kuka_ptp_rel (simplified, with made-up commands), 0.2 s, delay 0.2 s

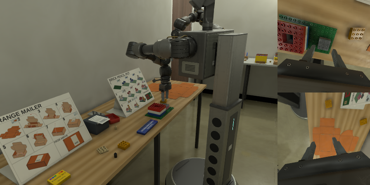R joints 126 27 -112 128 -66 22 70, 416 -180 328, 0 0 -100, 87 50 0, 56. L joints 87 4 -118 131 -70 -20 48, 306 91 86, 0 0 -100, 25 -97 0, 56. Torso joints 763. Base. Camera -629 1229 633, 69 -64 -32, -69 -73 -3

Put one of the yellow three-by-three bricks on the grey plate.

R: PTP_REL {A1 -5.41, A2 -4.67, A3 -1.33, A4 -1.63, A5 1.63, A6 -6.04, A7 2.86}
L: PTP_REL {A1 0.86, A2 8.18, A3 -1.64, A4 4.04, A5 -0.04, A6 -1.75, A7 -4.89}
SET_torso({t1 1.8})
